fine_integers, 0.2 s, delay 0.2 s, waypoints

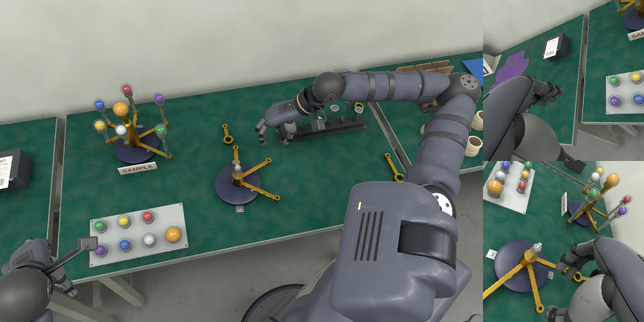R 456 -213 208, -4 6 -100, 75 66 1, 44, tips 14 17 124, 24 77 125, 6 76 125, -10 40 66, -22 39 60. L 473 382 311, 0 0 -100, -100 0 0, 96, tips 15 12 123, 21 -106 124, 4 -106 125, -13 -107 122, -28 -104 102. Base. Camera 98 242 1008, 39 -36 -85, -67 -74 1
45591,-21349,20834,-12747,-27996,-591,4444,1447,1705,12409,2423,7664,12543,576,7634,12549,-1021,4009,6601,-2163,3877,5958,47283,38177,31141,22203,-22206,1,9600,1509,1204,12307,2108,-10569,12422,400,-10622,12529,-1251,-10690,12154,-2810,-10438,10221,0,0,0

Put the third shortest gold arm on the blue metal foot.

39617,-30854,18816,-13295,-27833,-488,4477,1453,1713,12410,2419,7668,12541,579,7674,12543,-1027,4021,6517,-2135,3873,5970,47258,38231,31144,22210,-22211,0,9600,1509,1204,12307,2108,-10569,12422,400,-10622,12529,-1251,-10690,12154,-2810,-10438,10221,17,0,5
